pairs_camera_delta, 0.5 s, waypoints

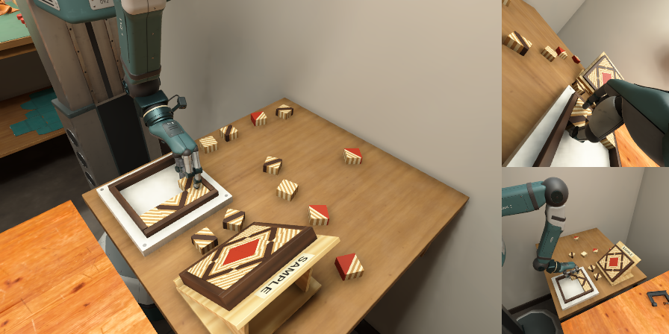R -139 27 767, 9 90 43, 63 28 -72, 28, tips 15 16 124, 15 75 126, 6 44 73. Base. Camera 575, 0 -75 -67

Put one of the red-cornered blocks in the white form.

position x=+16 y=-26 z=-19 rotation rx=+1.2 ry=-0.2 rz=-1.2 grip=-1 thumb thumb_x=+0 thumb_y=+1 thumb_z=+0 index index_x=+1 index_y=+0 index_z=+0 middle middle_x=+0 middle_y=+0 middle_z=+1 | base forward=+0 left=+0 turn_left=+0.0
